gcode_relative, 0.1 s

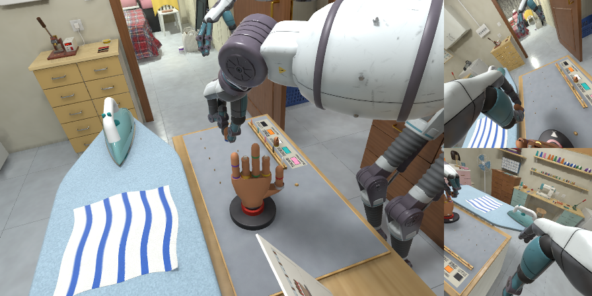R 662 -364 267, -6 25 -97, 97 24 0, 119, tips 21 -14 152, 30 130 154, 6 130 154. L 771 133 219, 3 -2 -100, -35 94 -3, 2, tips 21 -43 152, 26 -75 154, 9 -56 79. Camera 873 660 573, -13 -79 -60, -97 22 -10

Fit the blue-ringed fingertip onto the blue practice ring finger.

T2 G91 G1 X-4.5 Y16.5 Z10.0 A-0.1 B0.1 C-6.4 S0.0
